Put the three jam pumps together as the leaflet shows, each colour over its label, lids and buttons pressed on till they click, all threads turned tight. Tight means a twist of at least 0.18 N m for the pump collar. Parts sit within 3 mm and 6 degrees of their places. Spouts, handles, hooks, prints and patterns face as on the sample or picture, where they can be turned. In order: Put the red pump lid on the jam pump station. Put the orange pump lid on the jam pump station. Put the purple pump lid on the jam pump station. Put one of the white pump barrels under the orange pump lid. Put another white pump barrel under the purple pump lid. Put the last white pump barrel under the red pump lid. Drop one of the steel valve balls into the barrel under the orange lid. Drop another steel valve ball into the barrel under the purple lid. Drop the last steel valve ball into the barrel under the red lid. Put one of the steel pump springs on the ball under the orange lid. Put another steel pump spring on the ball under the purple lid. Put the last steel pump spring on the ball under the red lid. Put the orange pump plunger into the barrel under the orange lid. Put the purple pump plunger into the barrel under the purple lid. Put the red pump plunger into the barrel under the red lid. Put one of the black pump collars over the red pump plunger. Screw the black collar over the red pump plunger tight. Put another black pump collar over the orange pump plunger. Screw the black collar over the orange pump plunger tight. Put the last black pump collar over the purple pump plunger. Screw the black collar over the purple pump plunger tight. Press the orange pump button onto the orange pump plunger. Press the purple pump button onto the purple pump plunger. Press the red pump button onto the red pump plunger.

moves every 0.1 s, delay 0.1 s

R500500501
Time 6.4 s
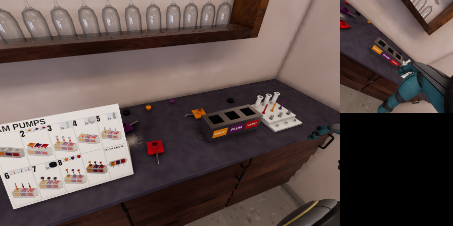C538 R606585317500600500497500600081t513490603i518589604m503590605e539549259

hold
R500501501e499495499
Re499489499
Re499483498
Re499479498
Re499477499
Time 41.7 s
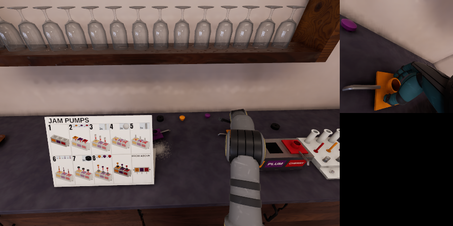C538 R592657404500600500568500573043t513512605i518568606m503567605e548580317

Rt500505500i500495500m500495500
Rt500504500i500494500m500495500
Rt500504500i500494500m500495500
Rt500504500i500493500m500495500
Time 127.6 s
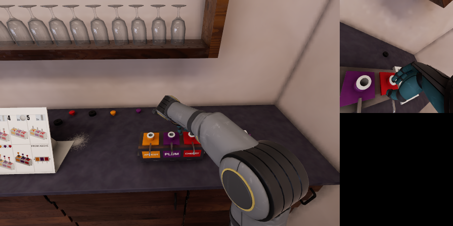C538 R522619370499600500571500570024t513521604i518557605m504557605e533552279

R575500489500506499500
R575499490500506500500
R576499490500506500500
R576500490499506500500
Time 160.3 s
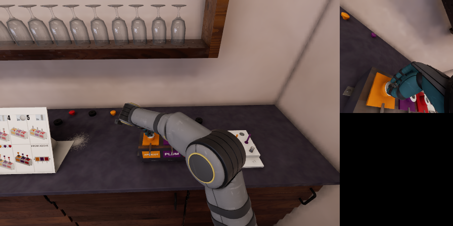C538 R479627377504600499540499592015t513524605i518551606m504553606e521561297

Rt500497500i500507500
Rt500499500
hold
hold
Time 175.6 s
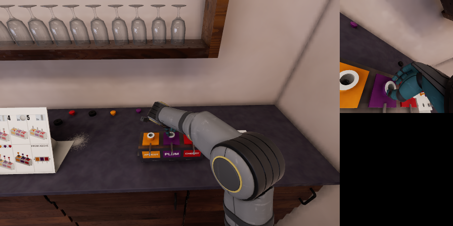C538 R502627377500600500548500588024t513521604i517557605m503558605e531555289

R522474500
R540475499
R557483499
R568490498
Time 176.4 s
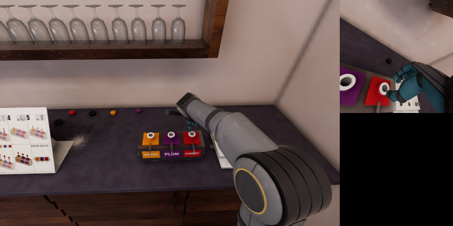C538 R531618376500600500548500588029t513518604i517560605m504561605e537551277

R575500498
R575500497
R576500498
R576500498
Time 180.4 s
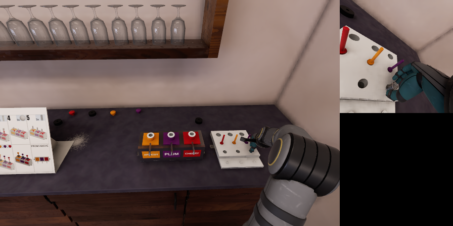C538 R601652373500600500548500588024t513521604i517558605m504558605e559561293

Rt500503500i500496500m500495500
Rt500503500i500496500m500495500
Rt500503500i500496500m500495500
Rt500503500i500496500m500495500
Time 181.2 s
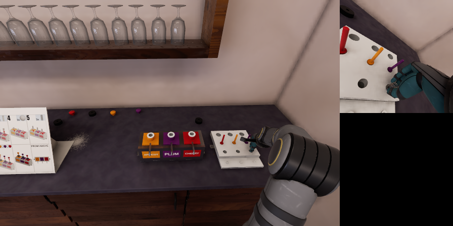C538 R601652373500600500548500588014t513524604i517549605m503551605e559561293

Rt500506499i500498499m501497499
Rt500505499i500499499
Ri500498499
Rt500504499i500498499
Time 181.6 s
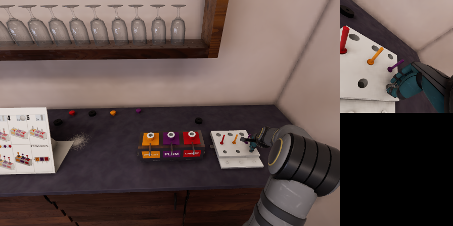C538 R601652373500600500548500588011t513526604i518549605m504551605e559561293

Ri500497499m500497499
Rt500505499
hold
hold
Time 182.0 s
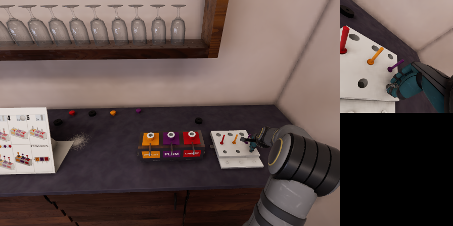C538 R601652373500600500548500588011t513526604i518548605m504550605e559561293

R500489500
R497479500
R482469501
R464466502
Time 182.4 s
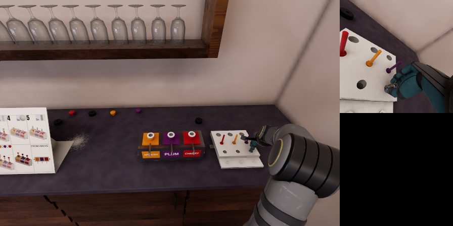C538 R600647373500600500548500588011t513526604i518548605m504550605e557559291

R446467503t501506498
R436469503
R431471503
R429472503
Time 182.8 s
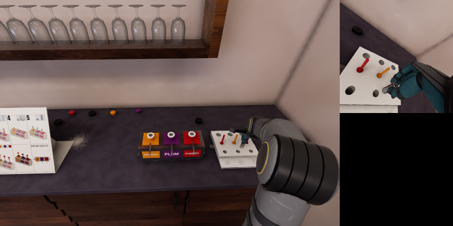C538 R582637374500600500548500588010t513526604i518548605m504550605e546554286

R428472503m500497499
R428472504t500506499
R429472504
R429473504m500496499
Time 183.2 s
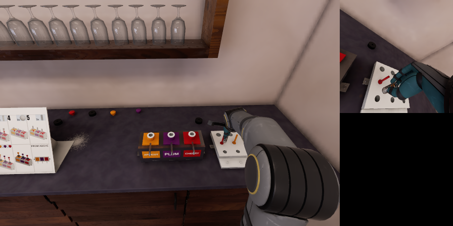C538 R560628376500600500547500588010t513526604i518548605m504550605e539551280

R429473503
R430473503
R436475503
R444478503
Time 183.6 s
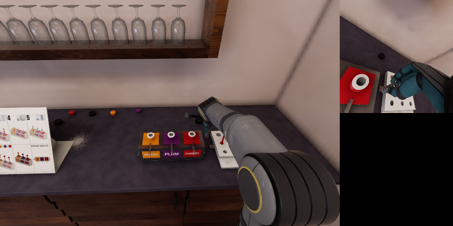C538 R538620377500600500548500588010t513526604i518548605m503550606e536551278

R458487502
R472496502
R485501501
hold
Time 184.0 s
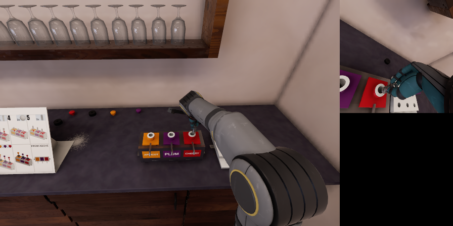C538 R527617377500600500548500588010t513526604i518548605m503550606e534551279

hold
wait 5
R502500501
hold
hold
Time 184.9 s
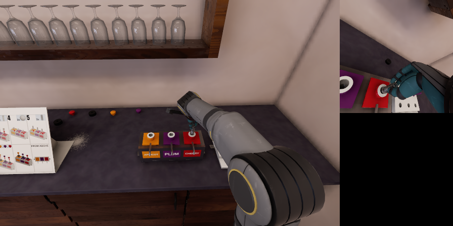C538 R526617377500600500548500588010t513526604i518548605m503550606e534551279

R501500500
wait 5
R500501501
R500502502499500500500
hold
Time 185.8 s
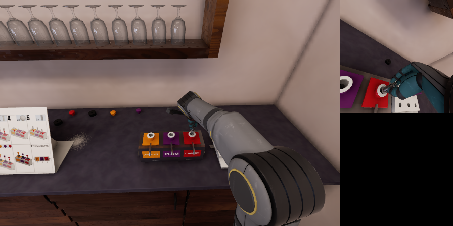C538 R526618378500600500548500588010t513526604i518548605m503550606e534551279

R500502502499500499500
Rm500496497
R500501501
R501502501
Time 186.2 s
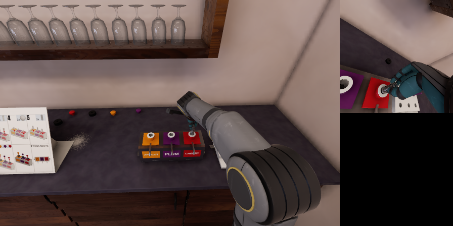C538 R526618378500600499548500588010t513526604i518548605m503550605e534552280

R501503501
R501504501
R501504500
hold
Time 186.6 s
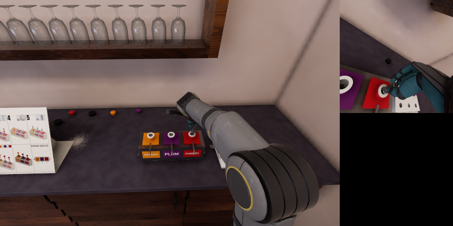C538 R526619378501600499548500588010t513526604i518548605m503550604e534552280

hold
hold
R501498500
R501495500
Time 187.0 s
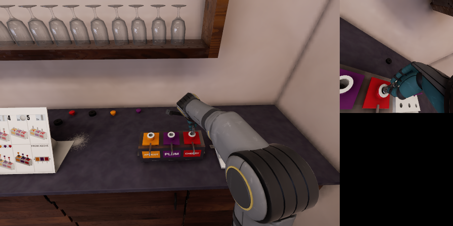C538 R526619378501600500548500588010t514526604i518548605m503549604e534552280

R501494500
Rt499507498m501497499
hold
hold
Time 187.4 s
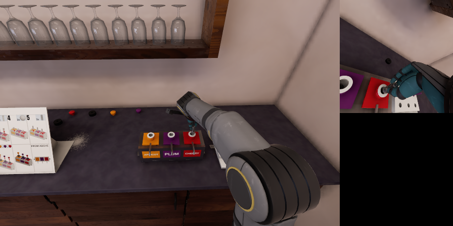C538 R526618378501600499548500588010t513526604i518548605m503550605e534552280

hold
hold
hold
hold
R501500501499500502500
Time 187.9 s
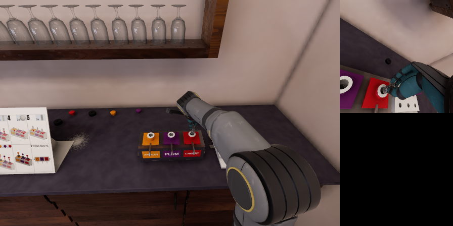C538 R526618378501600499548500588010t513526604i518548605m504550605e534552280

R501500501499500503500
R501501502498500504500
R501501501498500505500
hold
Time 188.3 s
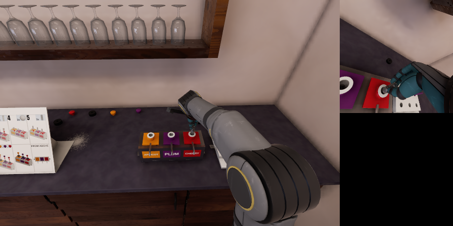C538 R526618378497600498548503588010t513526604i518548605m504550605e534552280

hold
R500501500
R500503500
R501504501
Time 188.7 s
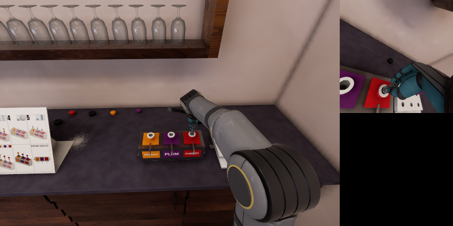C538 R526619378495600497548505588010t513526604i518548605m504550605e534552281

R501504501
R501503501
hold
hold
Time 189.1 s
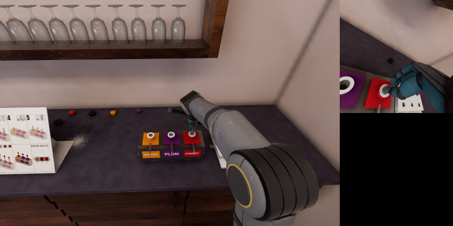C538 R526620378495600497548505588010t513526604i518548605m504550605e534552281

hold
R501505500
R501511499
R501516499
R501518500
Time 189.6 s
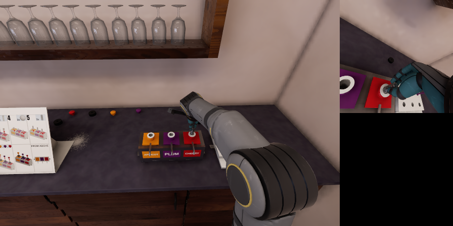C538 R526622378495600497548505588010t513526604i518548605m504550605e534552281

R501517500
R501514500501500500500
hold
hold
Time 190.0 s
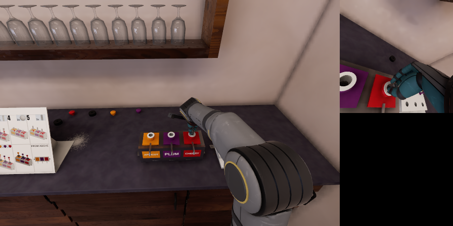C538 R526627378495600497548505588010t513526604i518548605m504550605e534552282

hold
hold
Rt500505499i500499500m500497500
Rt500502500m500499500
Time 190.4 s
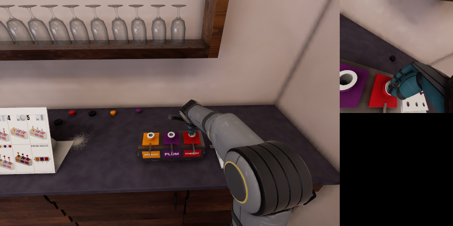C538 R526627378495600498548504588010t513526604i518548605m504550605e533552282

Rt500499500i500501500m500500499
Rt500499500m500501499
Rt500498500i500502500m500502500
Rt500498500i500503500m500503500
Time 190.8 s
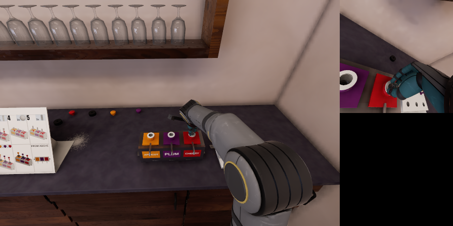C538 R526627378495600498548504588013t513525605i518549605m504552605e533552282

Rt500496500i500504500m500504500
Rt500498500i500506500m500504500
hold
Ri500504500
